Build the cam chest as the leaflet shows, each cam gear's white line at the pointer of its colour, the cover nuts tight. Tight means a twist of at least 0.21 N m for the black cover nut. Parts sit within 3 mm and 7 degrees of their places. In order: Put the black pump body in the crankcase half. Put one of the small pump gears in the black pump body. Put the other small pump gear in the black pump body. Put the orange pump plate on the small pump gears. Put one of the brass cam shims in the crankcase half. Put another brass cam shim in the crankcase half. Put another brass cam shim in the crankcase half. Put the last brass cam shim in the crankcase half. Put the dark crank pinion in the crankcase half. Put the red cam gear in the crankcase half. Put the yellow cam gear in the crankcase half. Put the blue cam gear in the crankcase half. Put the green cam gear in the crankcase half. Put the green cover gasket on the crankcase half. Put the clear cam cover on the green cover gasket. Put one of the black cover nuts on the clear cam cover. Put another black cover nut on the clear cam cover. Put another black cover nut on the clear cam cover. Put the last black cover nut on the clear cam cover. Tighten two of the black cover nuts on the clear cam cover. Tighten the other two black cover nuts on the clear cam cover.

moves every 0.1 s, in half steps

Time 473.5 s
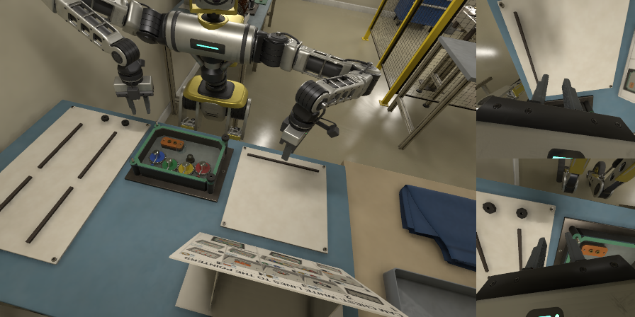C550 R426651416501600500596499526037e371566446 L554640370500600500444500417028e606598418

R392502519501440502500e425594624
R400502525501444502500e441622622
R406500529501448504505e458648616 L500500500
R410502534501450504500e486660604
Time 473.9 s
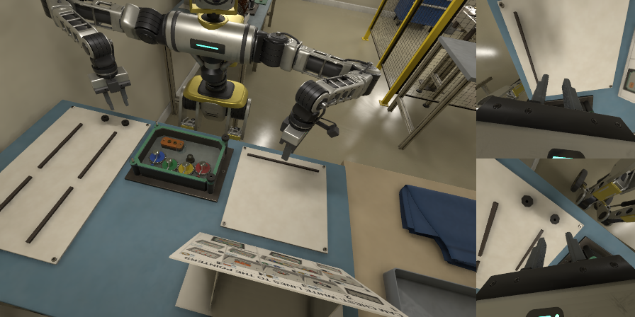C550 R406651421501600499578500563042e357592473 L554640370500600500444500417028e606598418

R408516533501450504500e510638595
R404532528501448502500e526600591
R417552523503458503500e524550574
R442568515501472504500e517512551
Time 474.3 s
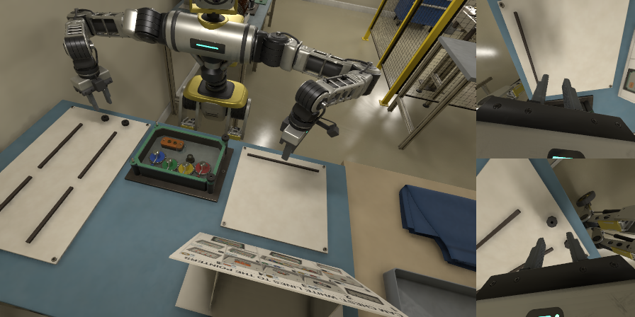C550 R390657426501600499555500584042e361615492 L554640370500600500444500417028e606598418

R469566508501486504500e506490528
R486548503501494502503e500482511
R496528500e496482501
R498514501500500500495e498488501
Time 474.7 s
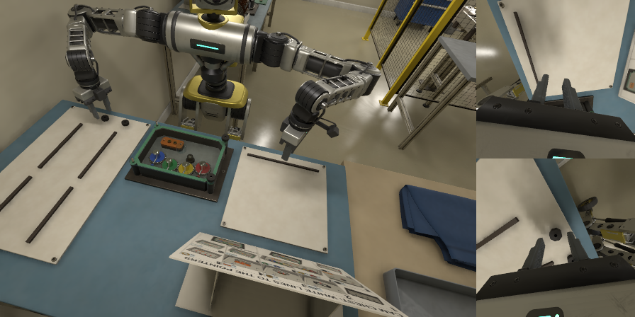C550 R386669427500600500549500587045e362612496 L554641370500600500444500417028e606598418

hold
hold
hold
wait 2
R500512500500504500500
